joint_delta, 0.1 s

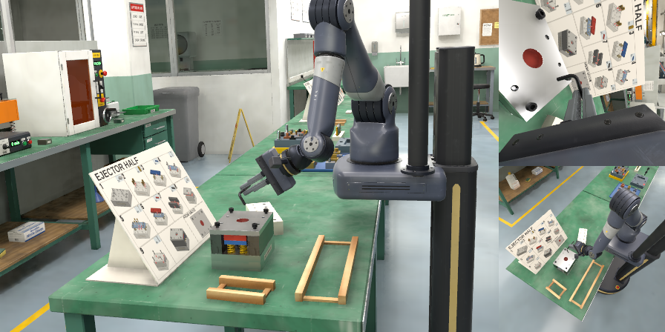R joints -69 50 109 -94 55 66, 380 313 163, 86 -7 -51, 51 -3 86, 6. Torso joints 592. Base. Camera 5 1712 531, 25 -95 -21, -97 -24 -5

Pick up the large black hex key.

R432551463489597536494 B500500500
